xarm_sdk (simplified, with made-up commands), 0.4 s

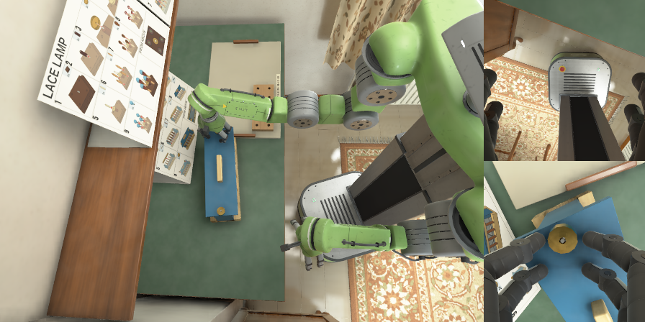R 558 -351 156, 1 0 -100, -81 58 -1, 36, tips 18 -26 146, 18 26 146, -18 26 147, -18 -26 147. L 374 120 178, 1 0 -100, 0 -100 0, 126, tips 18 74 147, 18 -74 147, -18 -74 147, -18 74 147. Base. Camera 514 168 1213, -2 -34 -94, -96 27 -8
right.set_servo_cartesian([558.1, -350.8, 156.0, -179.7, 0.2, -125.7])
right.set_gripper_position(240)
right.move_thumb(18.1, -25.9, 146.2)
right.move_index(18.4, 25.7, 146.4)
right.move_middle(-18.4, 25.8, 146.7)
right.move_ring(-18.4, -25.8, 146.5)
left.set_servo_cartesian([373.9, 120.1, 178.4, 179.8, -0.4, 0.0])
left.set_gripper_position(850)
left.move_thumb(18.4, 74.0, 146.6)
left.move_index(18.4, -74.1, 146.5)
left.move_middle(-18.4, -74.1, 146.5)
left.move_ring(-18.4, 74.1, 146.5)
base.move(0.0, 0.0, 0.0)

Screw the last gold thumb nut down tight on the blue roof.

right.set_servo_cartesian([543.5, -348.7, 155.7, -179.6, -0.2, -75.4])
right.set_gripper_position(243)
right.move_thumb(18.1, -26.1, 146.2)
right.move_index(18.4, 26.4, 146.6)
right.move_middle(-18.4, 26.4, 146.4)
right.move_ring(-18.4, -26.5, 146.3)
left.set_servo_cartesian([373.7, 120.2, 178.4, 179.8, -0.4, 0.0])
